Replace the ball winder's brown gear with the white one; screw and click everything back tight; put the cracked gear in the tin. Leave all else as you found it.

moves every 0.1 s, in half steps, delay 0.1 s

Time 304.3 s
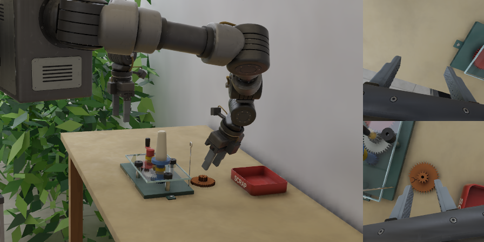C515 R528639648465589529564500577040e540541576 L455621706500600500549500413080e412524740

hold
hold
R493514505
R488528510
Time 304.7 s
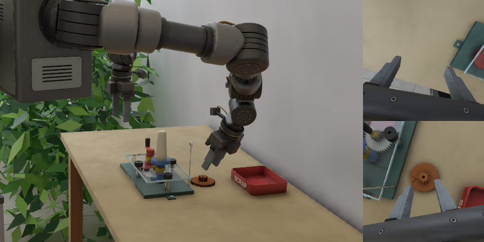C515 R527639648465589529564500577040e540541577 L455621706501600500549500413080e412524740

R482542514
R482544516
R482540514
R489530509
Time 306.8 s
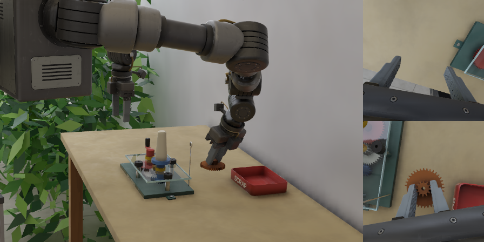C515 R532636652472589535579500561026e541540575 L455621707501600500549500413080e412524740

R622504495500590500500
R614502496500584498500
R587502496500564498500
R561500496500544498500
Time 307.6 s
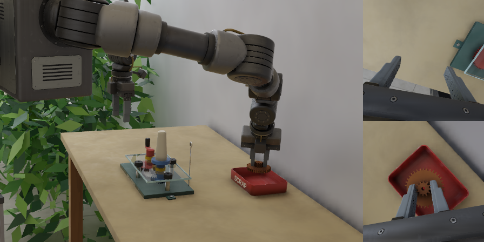C515 R564636651507589544599500485026e542545568 L455621706500600500549500413080e412524740

hold
hold
R500516500
R500534500
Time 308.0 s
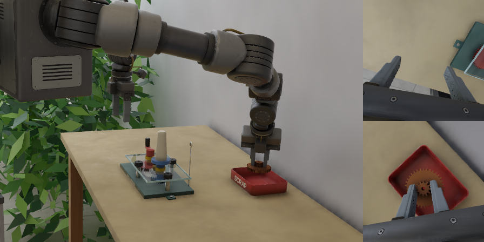C515 R565637651507589544599500485026e542546568 L455621706501600500549500413080e412524740

R500548500
R502548500
R502544498
R500536500
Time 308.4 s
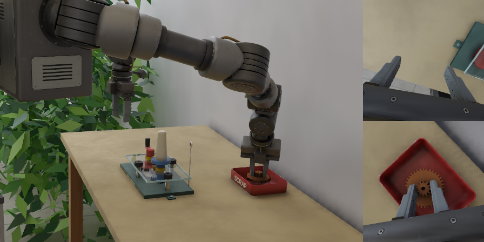C515 R565645651506589544599500485026e540550570 L455621706500600500549500413080e412524740

R500520500
R500508500500500500515
R500500500
hold
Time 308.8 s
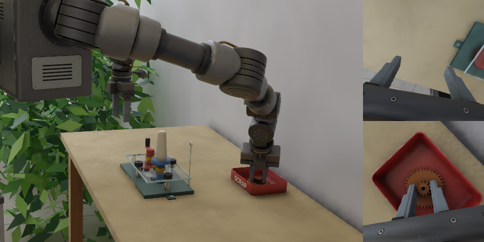C515 R565649651506589544599500485040e539554572 L455621706501600500549500413080e412524740

hold
hold
hold
R499484492
R496466483
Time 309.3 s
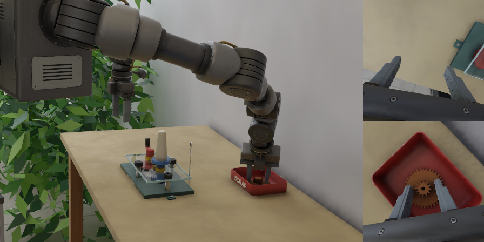C515 R565648651506589544599500485041e539553571 L455621706500600500549500413080e412524740

R496444471
R493430463
R487424450494506501500
R476424440488510502540
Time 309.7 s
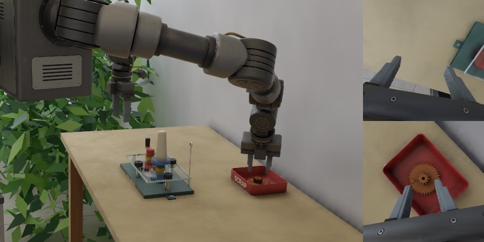C515 R563635644507590543599500484041e544544560 L455621706500600500549500413080e412524740

R466426427479518503500
R457432417475524507500
R453440415471526508500e507440477
R455448421472524510500
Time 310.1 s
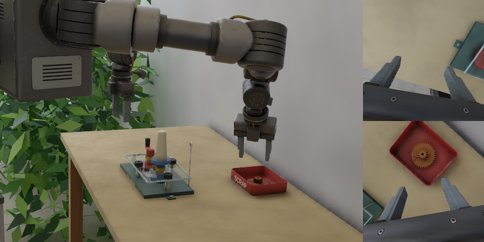C515 R557623631509595531596500472071e546535553 L455621706500600500549500413080e412524740

R466462439477520509500
R476474456483514506500
R487486476489508505500
hold
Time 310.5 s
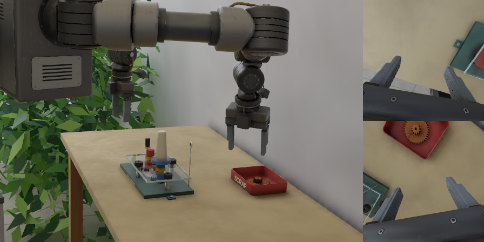C515 R550616619508598516592499460081e546527551 L455621706500600500549500413080e412524740

hold
R500500500500500500500
hold
hold
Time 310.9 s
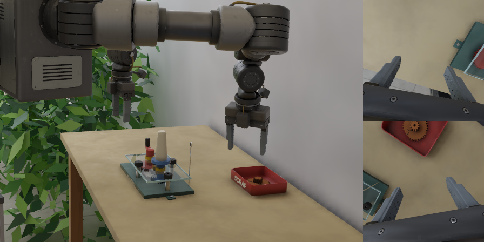C515 R550616619507599516592500460081e546527551 L455621706500600500549500413080e412524740

hold
hold
hold
hold
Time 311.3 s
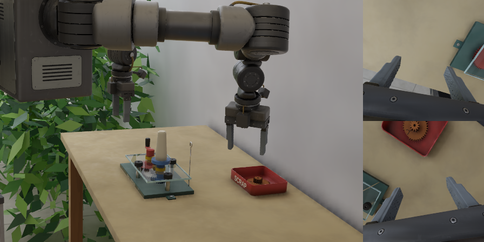C515 R550616619507599516592500460081e546527551 L455621706500600500549500413080e412524740

hold
hold
hold
hold
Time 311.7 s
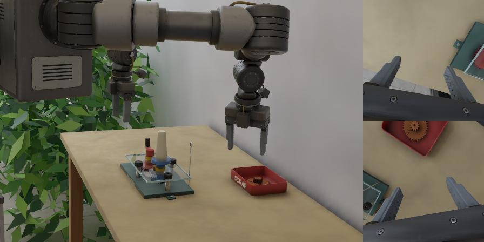C515 R550616619507599516592500460081e546527551 L455621706500600500549500413080e412524740

done
